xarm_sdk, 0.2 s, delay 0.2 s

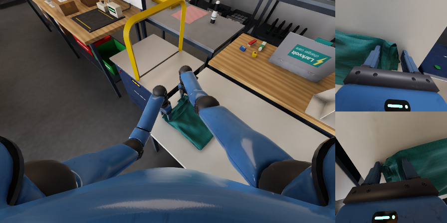R 652 -132 19, -12 -12 -99, -69 -70 17, 58. L 504 11 20, -10 -14 -98, 68 71 -17, 58. Base. Head 0 60. Camera 96 0 776, 50 0 -86, 0 -100 0
right.set_servo_cartesian([652.2, -131.8, 19.1, 170.1, 0.0, -44.3])
right.set_gripper_position(525)
left.set_servo_cartesian([503.9, 10.5, 19.6, -170.1, 1.6, 136.4])
left.set_gripper_position(527)
base.move(0.0, 0.0, 0.0)
head.move(0.1, 59.9)

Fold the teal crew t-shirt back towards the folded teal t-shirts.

right.set_servo_cartesian([650.6, -131.8, 14.8, 169.8, 0.1, -44.3])
right.set_gripper_position(527)
left.set_servo_cartesian([503.8, 9.3, 14.6, -170.1, 1.6, 136.4])
base.move(-0.2, -0.1, 0.0)
